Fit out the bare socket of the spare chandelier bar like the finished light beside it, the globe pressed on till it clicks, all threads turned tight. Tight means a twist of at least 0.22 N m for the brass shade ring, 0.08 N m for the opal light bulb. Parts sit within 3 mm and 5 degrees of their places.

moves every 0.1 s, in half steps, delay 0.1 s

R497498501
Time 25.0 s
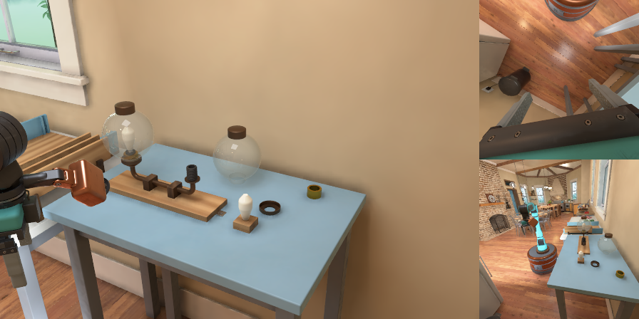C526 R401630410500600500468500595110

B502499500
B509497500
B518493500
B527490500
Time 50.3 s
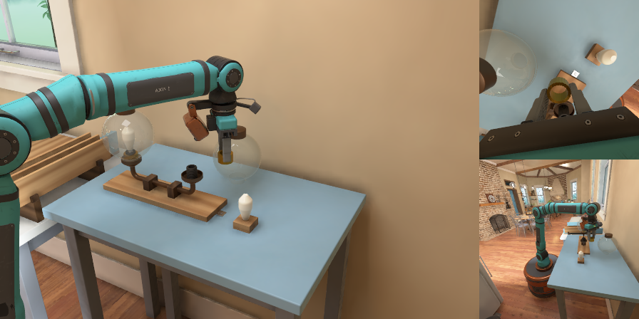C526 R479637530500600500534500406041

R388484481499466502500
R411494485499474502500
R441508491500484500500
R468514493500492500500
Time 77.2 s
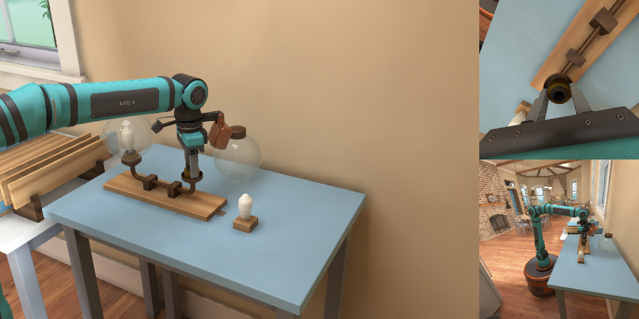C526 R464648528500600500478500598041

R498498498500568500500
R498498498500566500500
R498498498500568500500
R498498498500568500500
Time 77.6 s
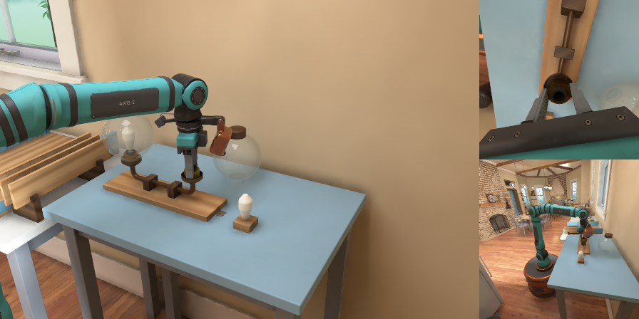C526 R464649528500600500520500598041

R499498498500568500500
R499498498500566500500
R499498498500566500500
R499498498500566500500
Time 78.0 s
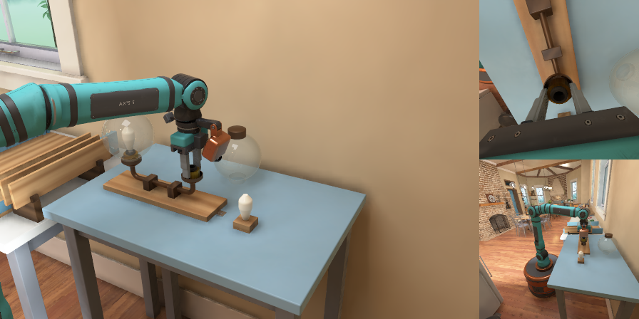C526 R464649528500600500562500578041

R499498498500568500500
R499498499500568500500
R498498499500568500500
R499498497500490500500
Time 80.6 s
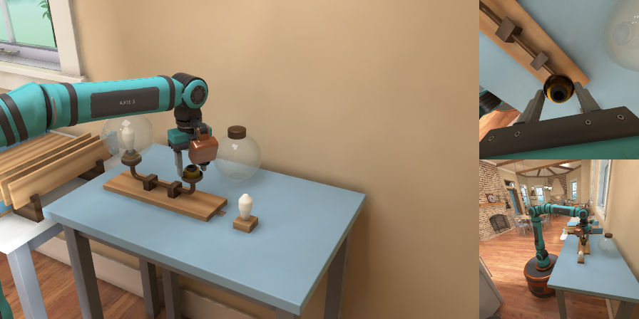C526 R464646528500600500587500549058

R535458471502460501504
R552474462502442501500
R560492454500428500503
R561504455501422498500
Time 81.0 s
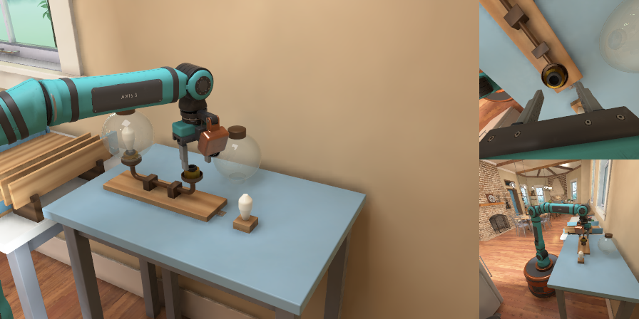C526 R472641522499600501567500574064

R556508457500422497500
R554508459502422499500
R553510460499420498500
R553512460500420500500
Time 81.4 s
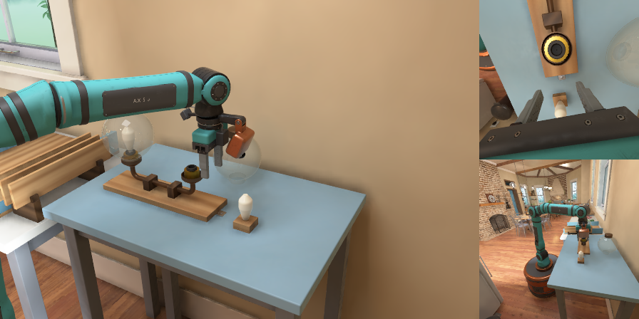C526 R482642515499600501525499597064

R554512459499422498503
R555512459500422500500
R556512458500426498500
R555514458500432500500
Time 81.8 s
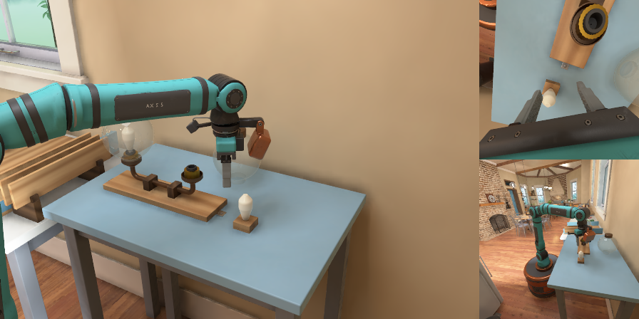C526 R492645508499600500477499597067

R550510462500444498500
R540508469501458498500
R528504477501472498500
hold
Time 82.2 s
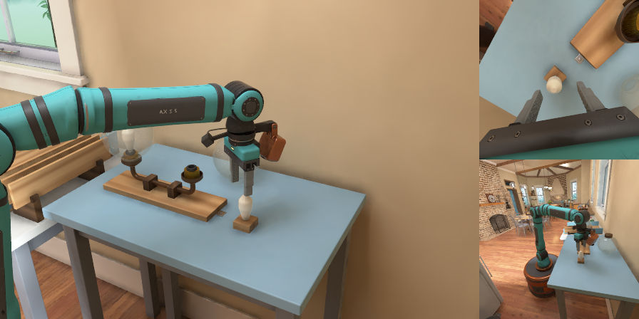C526 R500647502500600501450499587067

hold
hold
hold
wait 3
R499510497
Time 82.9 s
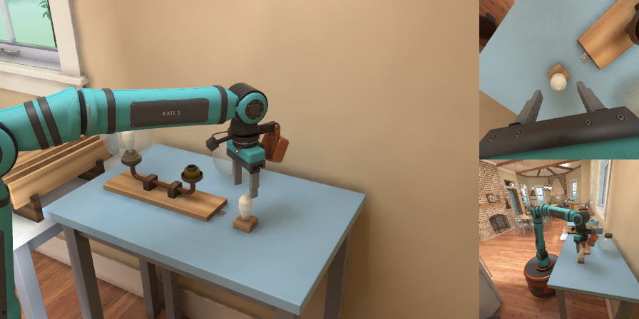C526 R500647502500600501449499586067

R499524497
R499540497498498499500
R498548499
R498550499
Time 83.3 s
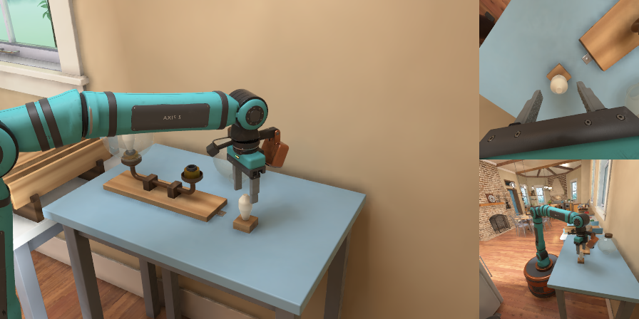C526 R501654502500600500448500585067

R498546499
R499536497
R498526499
hold
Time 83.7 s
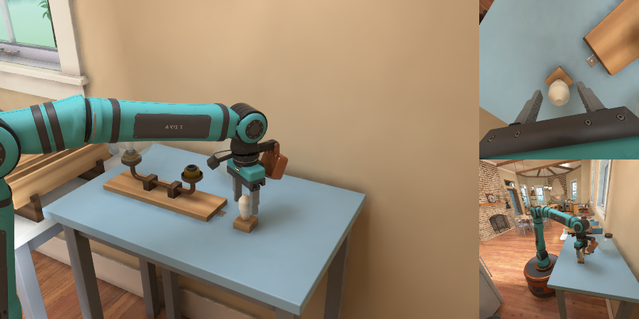C526 R501661502500600500448500585067

R498504499
hold
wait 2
R498498499500500500466
hold
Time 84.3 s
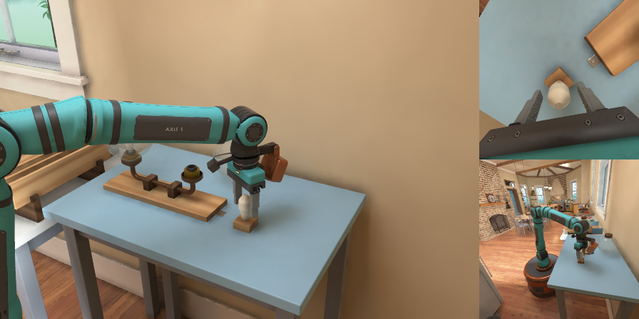C526 R501662502500600500448500585066

hold
hold
R498488499
R498474499500500500497
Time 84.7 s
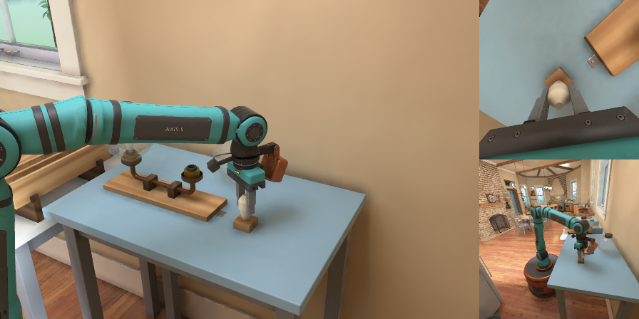C526 R501662502500600500448500585036

R497454498500494500500
R495436501500484500500
R483422508500466500500
R467416521500446500500
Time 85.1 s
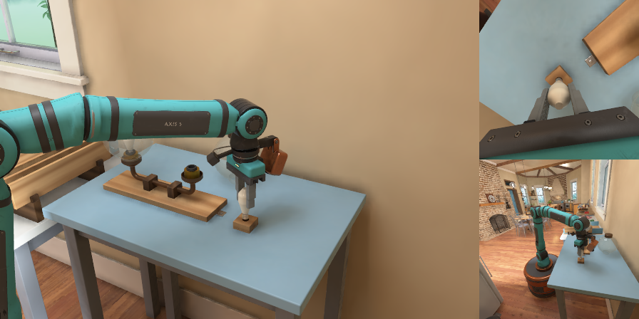C526 R500652502500600500441500580036

R452420532500430500500
R441430539500420500500
R438440542500418500500
R437450543501418502500
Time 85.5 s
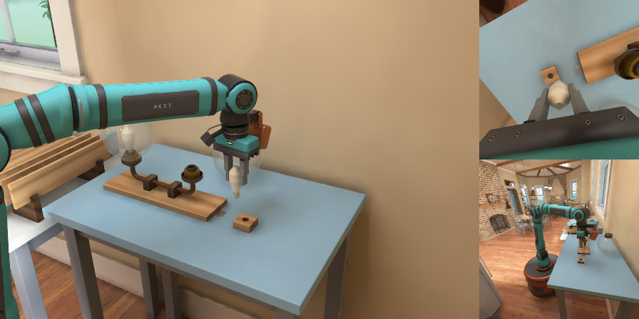C526 R492641508500600499414501551036

R437456544501418502500
R435458543501418502500
R432460544500418500500
R428462547500418500500
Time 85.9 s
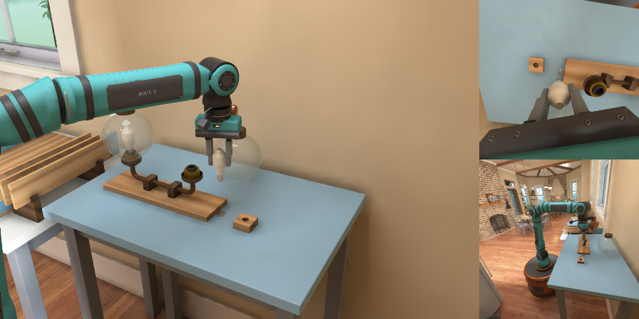C526 R479632517500600499400500497036

R426464549502420500500
R425468550502426502500
R436478541501442502500
R454498531500462500500
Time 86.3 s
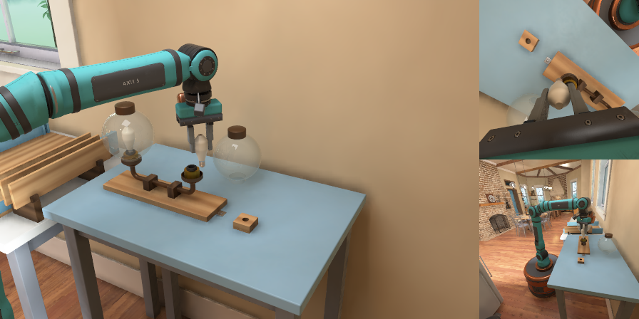C526 R468627525500600500410500456036

R474508515500480500500
R487508506
R496502500
hold
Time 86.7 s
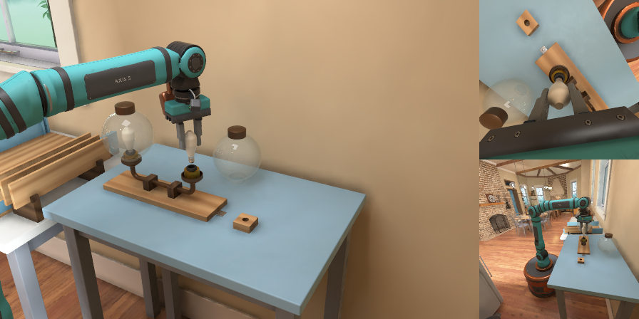C526 R463628528500600500417500445036

hold
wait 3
R499500497
R498502499
R498504499
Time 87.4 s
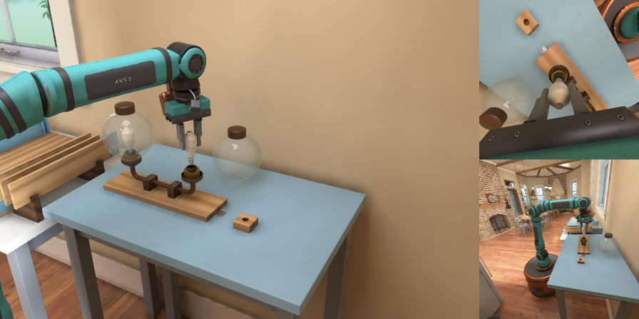C526 R464629528500600500416500445036

R497506498
R497508498
R498510496
R499510497
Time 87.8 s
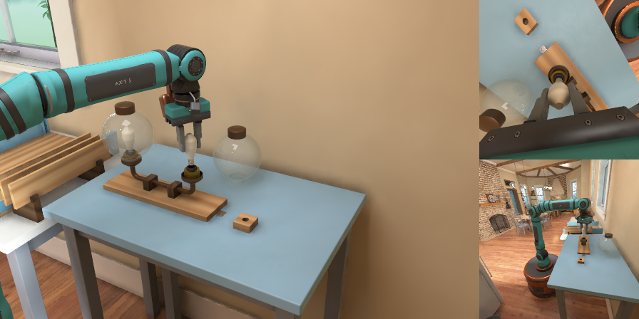C526 R463631528500600500416500445036

R499510497
R498510499
R498510499
R498510499
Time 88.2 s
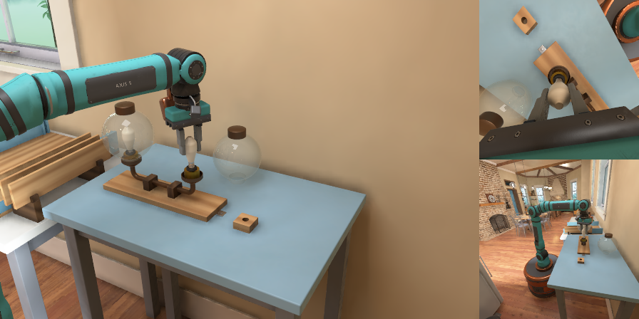C526 R463633528500600500416500445036

R499510497
R498498499
hold
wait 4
R498498499500526500500
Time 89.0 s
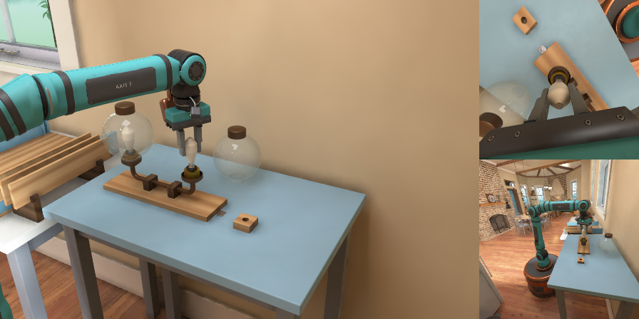C526 R463633528500600500416500445036

R499498497500558500500
R499498497500594500500
R499498497502616501500
R499498498500628500500
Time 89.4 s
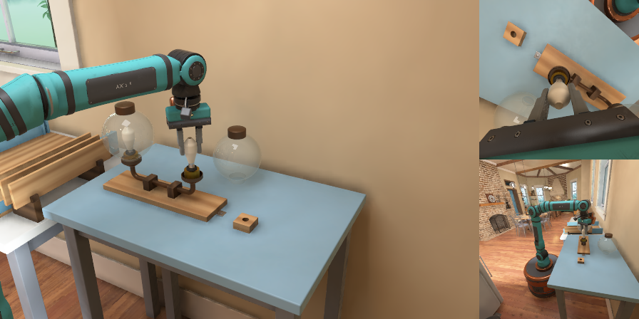C526 R464633528500600500401500490035

R498498498500634500500
R498498498500634500500
R499498496500636500500
R498498497500636500500
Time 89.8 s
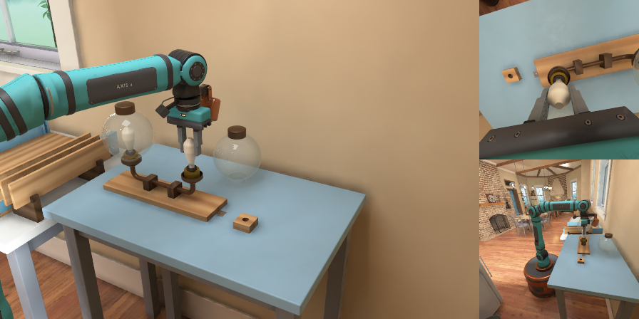C526 R464633528500600500432500573036

R497498497500636500500
R498498496500634500500
R497498497500634500500
R499498498500634500500
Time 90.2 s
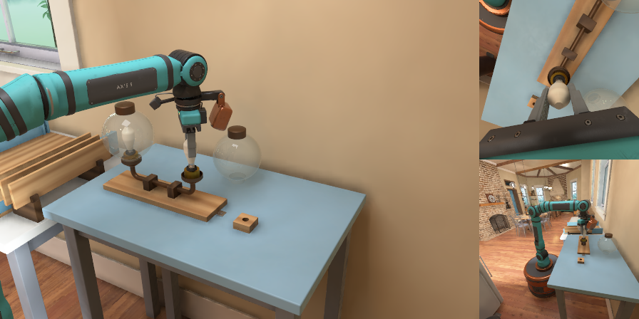C526 R464633528500600500498500600036

R498498498500634500500
R498498498500634500500
R497498497500636500500
R496498498500636500500
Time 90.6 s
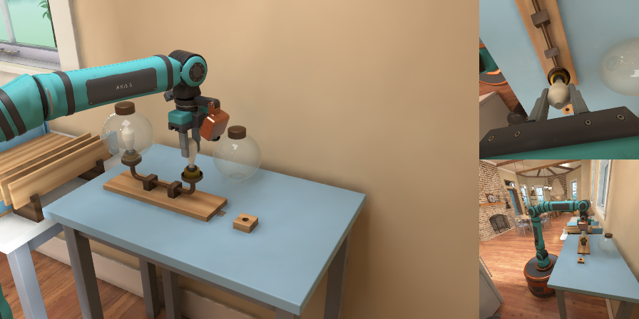C526 R464633528500600501579500561036

R497498497500636500500
R497498498500634500500
R496498499500632500500
R498498500500616500500
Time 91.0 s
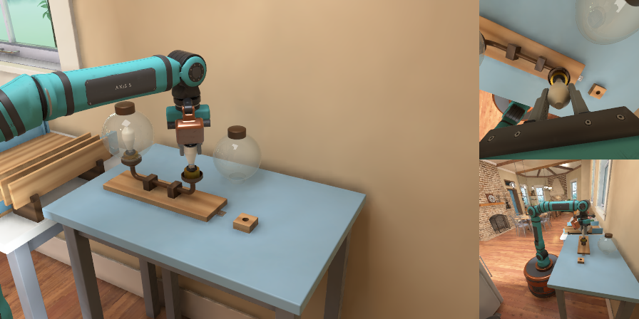C526 R464633528500600500599500484036

R498498498500594500500
R498498499500558500500
hold
hold
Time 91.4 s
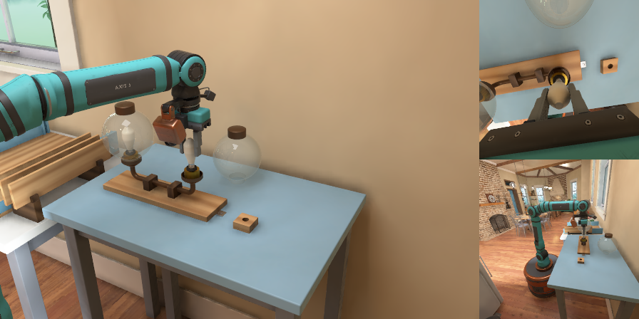C526 R463633528500600500588500452036

hold
hold
R499498498500500500511
R499498498500494500500
R499498498500468500500
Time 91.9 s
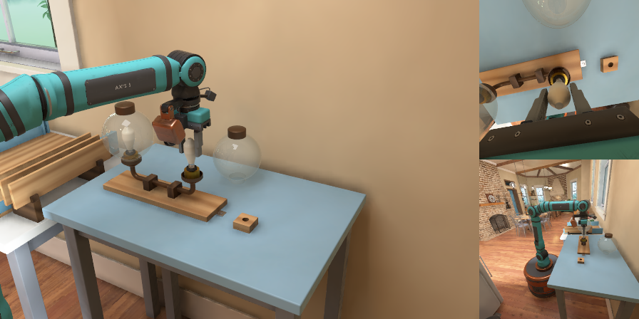C526 R463634528500600500589500454047

R499496498500438500500
R498496496500406500500
R499498496500386500500
R499498496500372500500
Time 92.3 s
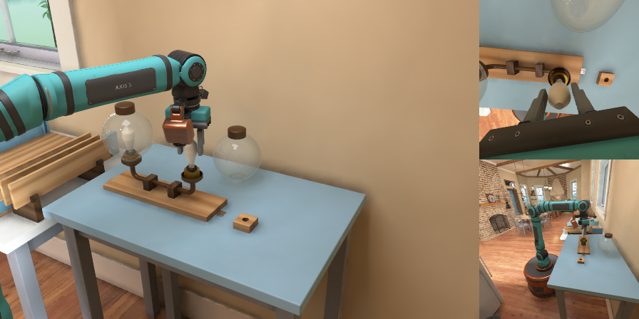C526 R463633528500600500600500510047

R498498498500368500500
R498496498500368500500
R498498499500368500500
R499498497500368500500
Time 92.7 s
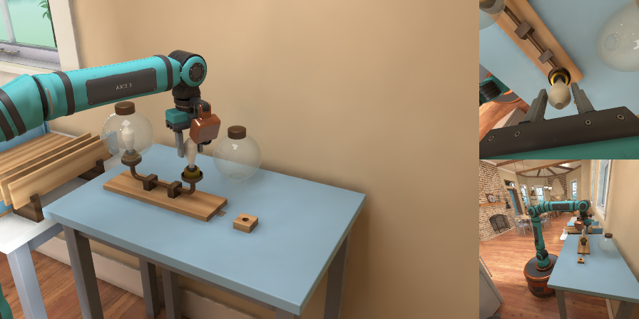C526 R463633528500600500569500572047

R499498499500368500500
R499496498502370499500
R499496498502370499500
R499498496502368500500
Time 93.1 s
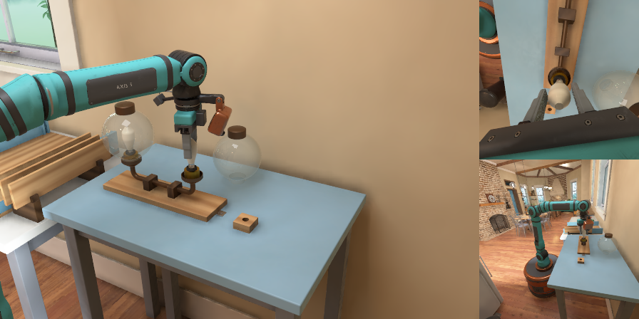C526 R464633528500600500496500600047

R498498496500368500500
R499498498500368500500
R498496499500368500500
R498498499500368500500
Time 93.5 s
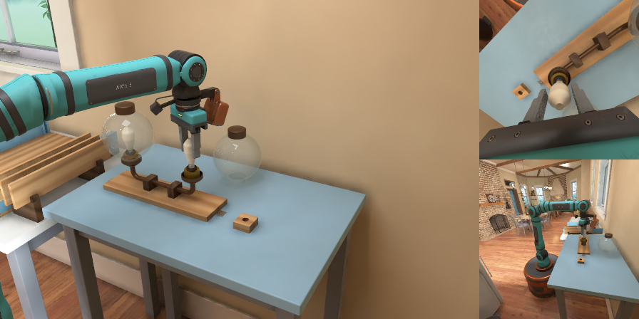C526 R464633528500600499424500565047

R497498497500368500500
R498498497501370502500
R499496496501370502500
R500496498500368500500
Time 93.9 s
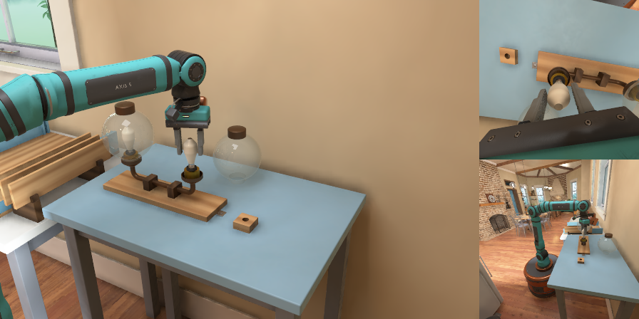C526 R463633528500600499400500491047

R500498498502368500500
R499498498502368501500
R499498497500368500500
R498498499500368500500
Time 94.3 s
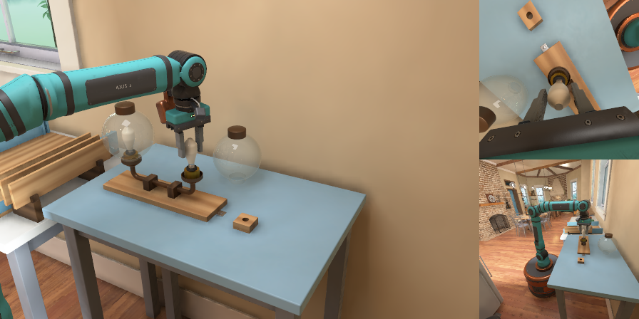C526 R464633528500600500447500415047

R499498498500370500500
R499498498500382500500
R499496496500398500500
R498496498500432500500
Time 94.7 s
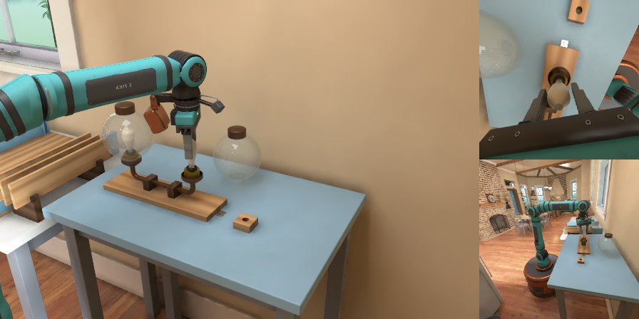C526 R464633528500600500514500401047

R498496498500464500500
hold
R498498498
hold
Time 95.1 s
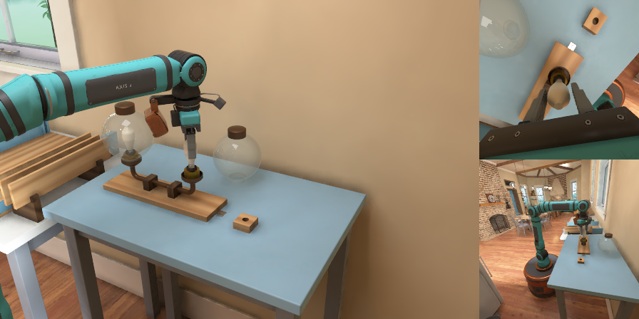C526 R464633528500600500523500403047

R499498498500502500487
hold
R499498498500504500500
R499498498500524500500
R498498498500552500500
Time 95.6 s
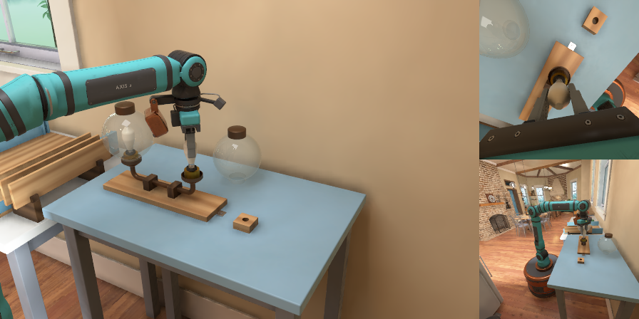C526 R464633528500600500521500402036

R499498496500586500497
R498498496500612500500
R500498496500626500500
R499498496500632500500
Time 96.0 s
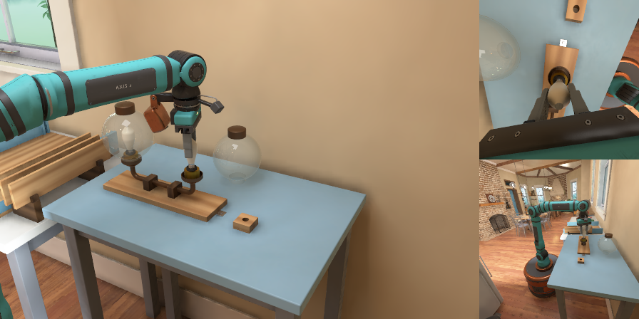C526 R464634528500600500469500405036

R498498496500634500500
R499498496500636500500
R498498496500636500500
R498498496500634500500
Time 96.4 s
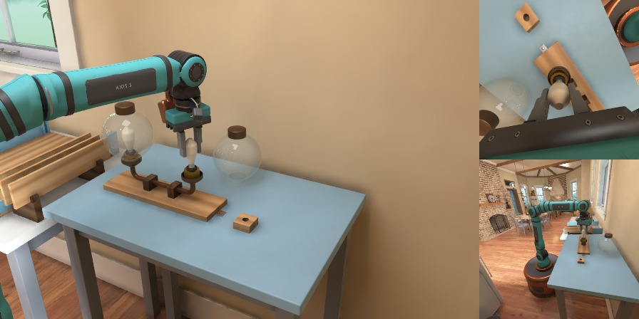C526 R464634528500600500409500458036

R499498496500634500500
R498498496500634500500
R498498496500634500500
R499498496500634500500
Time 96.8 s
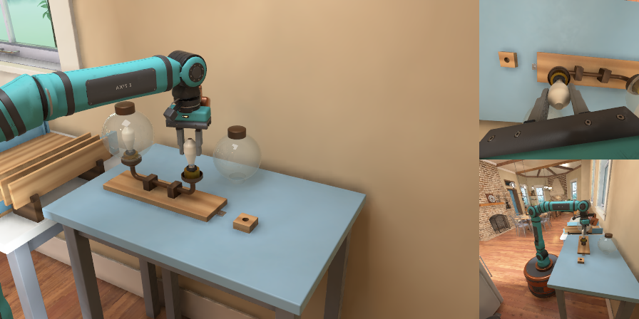C526 R464634528500600500408500538036

R498498496500634500500
R499498496500636500500
R498498496500636500500
R497498496500634500500
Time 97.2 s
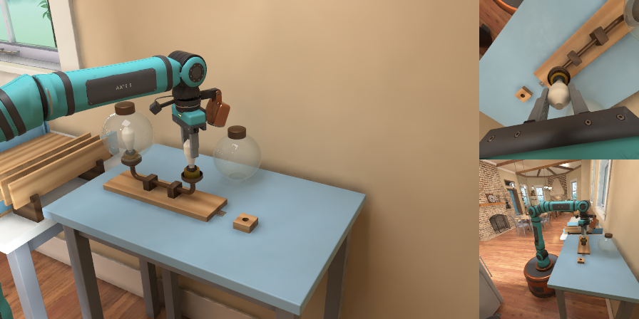C526 R464634528500600500476500597036

R497498497500634500500
R498498496500634500500
R497498496500634500500
R499498496500634500500
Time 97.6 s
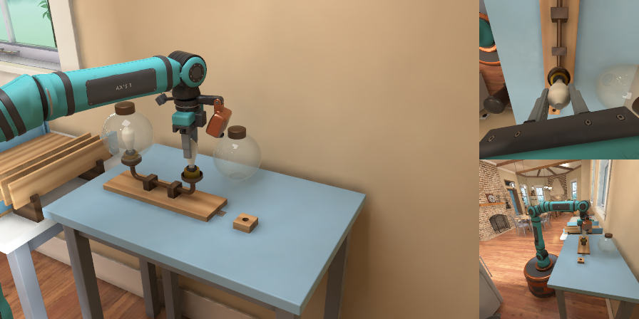C526 R464634528500600500546500589036

R498498497500634500500
R497498497500634500500
R498498496500634500500
R499498497500634500500
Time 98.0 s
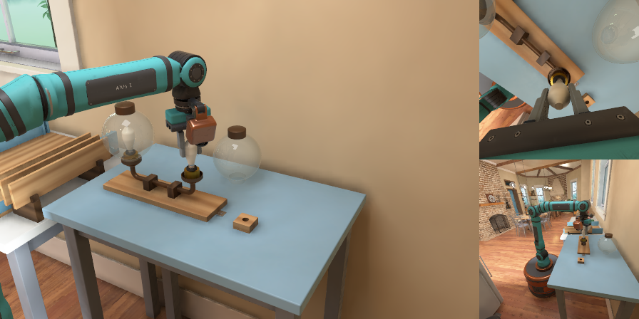C526 R464634528500600500596500527036

R498498498500620500500
R498498496500600500500
R499498496500566500500
hold
